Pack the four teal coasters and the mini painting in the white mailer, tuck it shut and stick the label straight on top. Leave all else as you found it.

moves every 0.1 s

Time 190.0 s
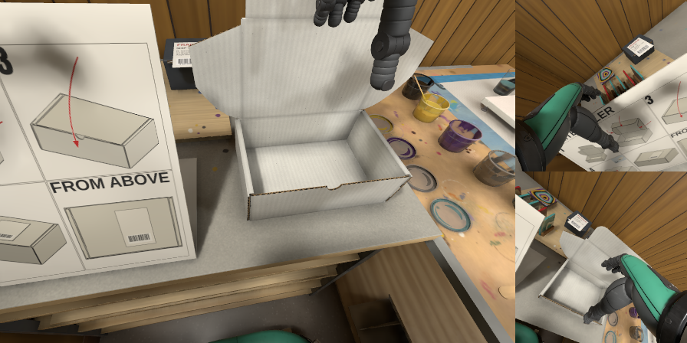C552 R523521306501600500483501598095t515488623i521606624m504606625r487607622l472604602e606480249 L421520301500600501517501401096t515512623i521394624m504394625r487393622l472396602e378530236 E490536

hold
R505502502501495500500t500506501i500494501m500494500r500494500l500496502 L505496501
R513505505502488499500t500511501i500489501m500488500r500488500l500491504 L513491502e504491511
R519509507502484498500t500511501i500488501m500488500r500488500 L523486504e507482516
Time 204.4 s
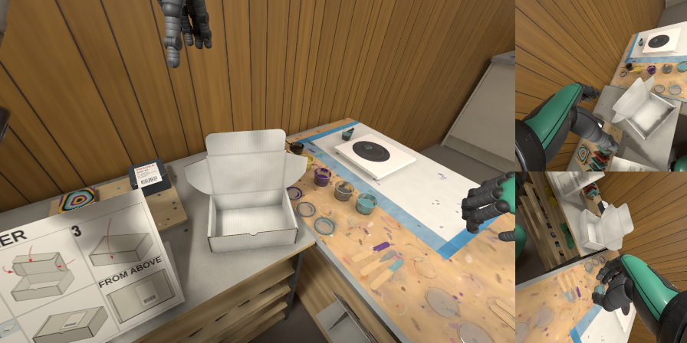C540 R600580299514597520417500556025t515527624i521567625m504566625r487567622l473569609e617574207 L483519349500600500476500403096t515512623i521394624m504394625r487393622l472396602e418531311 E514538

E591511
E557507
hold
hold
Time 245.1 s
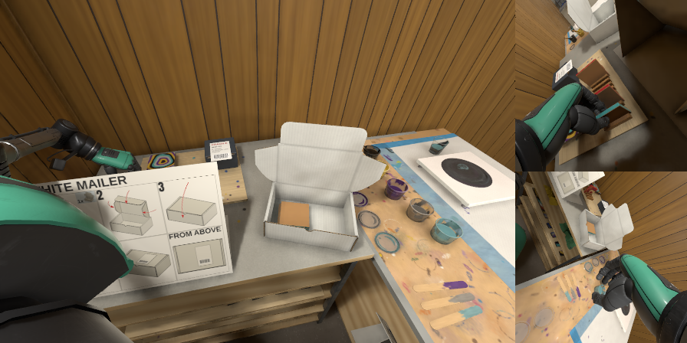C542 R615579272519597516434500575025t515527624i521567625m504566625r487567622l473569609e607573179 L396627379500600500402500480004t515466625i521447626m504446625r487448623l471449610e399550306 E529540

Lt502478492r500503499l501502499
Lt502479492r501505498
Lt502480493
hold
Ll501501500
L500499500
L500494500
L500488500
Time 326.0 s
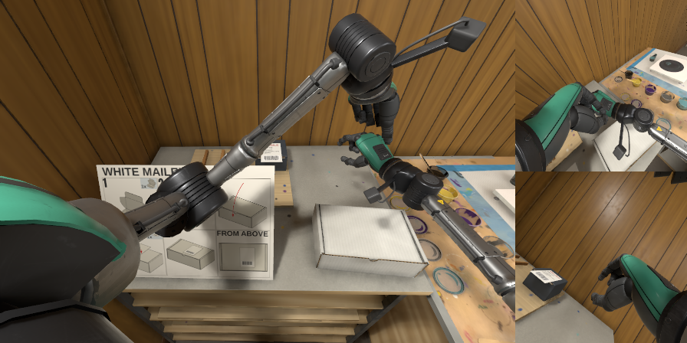C542 R559601379470563571476423559016t515525624i515569626m506543574r490540566l479539560e588580249 L563561344538592486463501407000t515461624i516445625m506457573r490460565l479461559e471574317 E529540

Lt500502501m500500501r500500501 B507506570
B506505563
B505504554
B504503542
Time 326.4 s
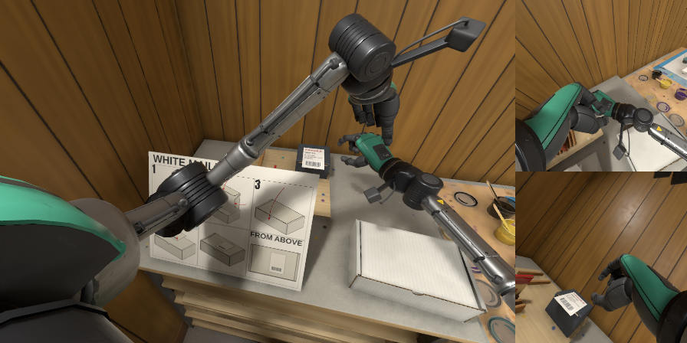C542 R559601379470564571476423559016t515525624i515569626m506543574r490540566l479539560e588580249 L563561344538592486463501407000t515463625i516443626m506457574r490460566l478460559e471574317 E529540

B503503528
B502501514
hold
hold
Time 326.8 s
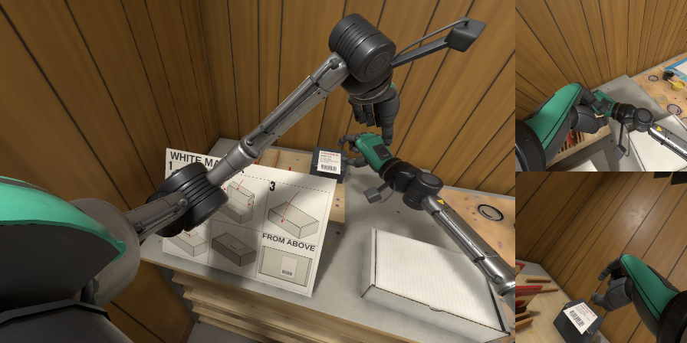C542 R559601379470564571476423559016t515525624i515569626m506543574r490540566l479539560e588580249 L563561344538592486463501407000t515463625i516443626m506457574r490460566l478460559e471574317 E529540

hold
hold
hold
R499501500 L500501500
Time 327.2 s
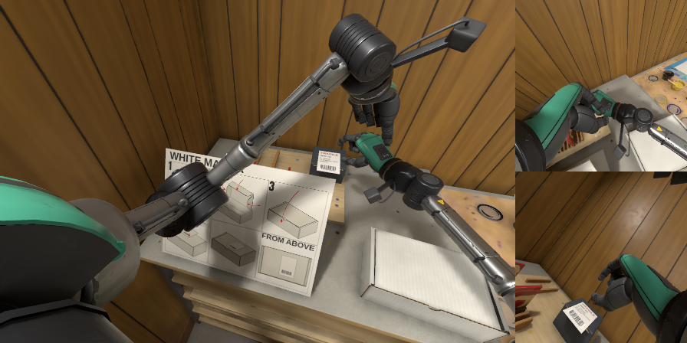C542 R559601379470563571476423559016t515525624i515569626m506543574r490540566l479539560e588580249 L563561344538592486463502407000t515463625i516443626m506457574r490460566l478460559e471574317 E529540

R500507500e503504501 L500507500e504510497
R500516500e508511501 L500515500e508523495
R501525500e510519501 L501524500e510532495
R500528501e508523501 L501528501e509534495
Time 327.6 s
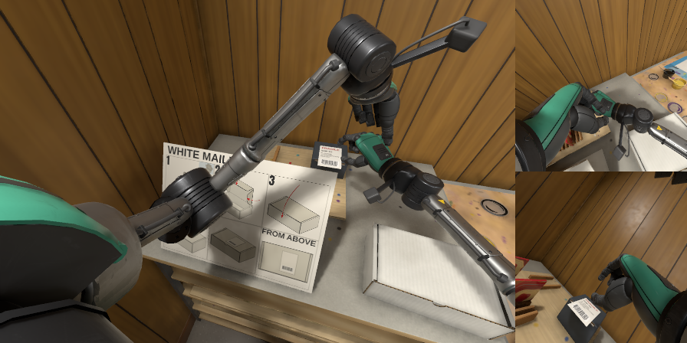C542 R558602378470564571476423559016t515525624i515569626m506543574r490540566l479539560e589579249 L562562343538592486463501407000t515463625i516443626m506457574r490460566l478460559e473577315 E529540

R501526501500500500500e507522501 L500527501e508532495
R500523500e508520501 L499523501e508530496
R499519499e510519501 L500519499500500500500e509527498
R499516499e511518501 L500517499e510526499
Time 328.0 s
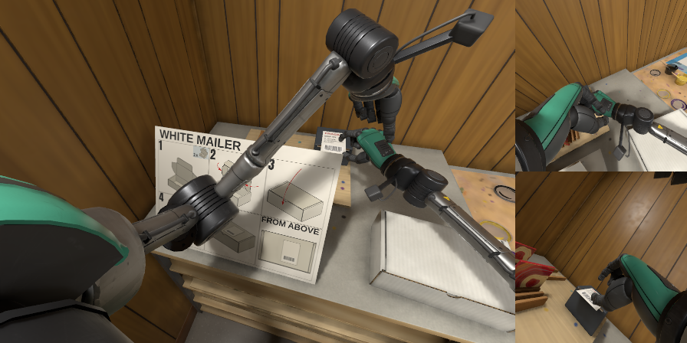C544 R557602375470564571476423559016t515525624i515569626m506543574r490540566l479539560e591577246 L560563340537592486463501407000t515463625i516443626m506457574r490460566l478460559e474580310 E529540

R500511500e514515501 L500511499e513523500
R500503500e510506501 L499503499e511513499
Re505500500 Le505504498
hold
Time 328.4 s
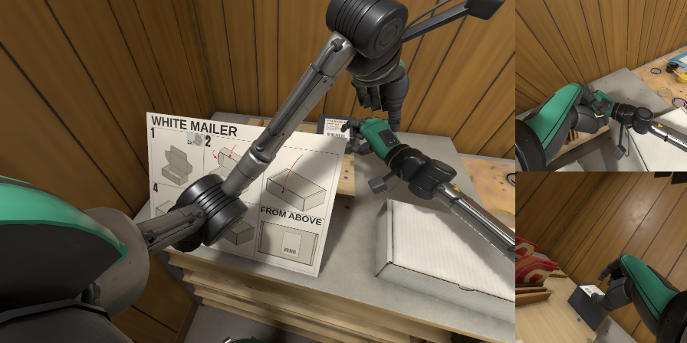C545 R555598373470563571476423559016t515524624i515569626m506543574r490540566l479539560e593574244 L559559338538592486463501407000t515463625i516443626m506457574r490460566l478460559e477580307 E529540

hold
hold
E497500
E479500
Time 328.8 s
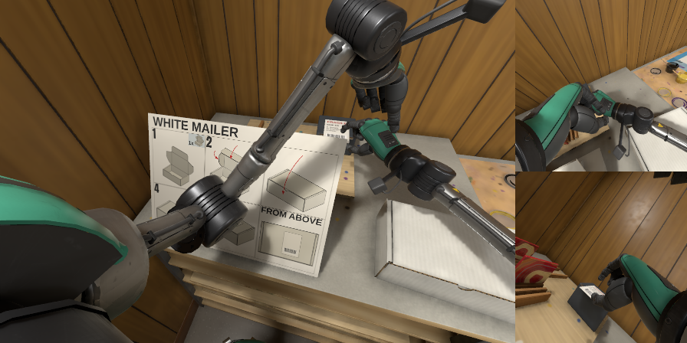C545 R555598373470564571476423559016t515524624i515569626m506543574r490540566l479539560e593575245 L559559338538592486463501407000t515463625i516443626m506457574r490460566l478460559e477580307 E529540

E449500
E414500
E388499
E377499
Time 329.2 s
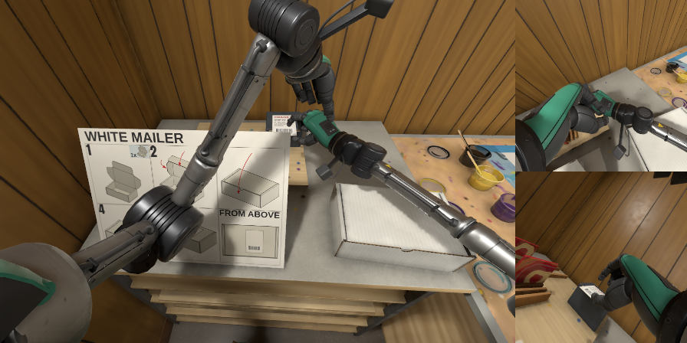C545 R513598383451564560460423550016t515524624i515569626m506543574r490540566l479539560e586575270 L526559350540592497491501400000t515463625i516443626m506457574r490460566l478460559e456580298 E512540

E385499
E410500
hold
hold
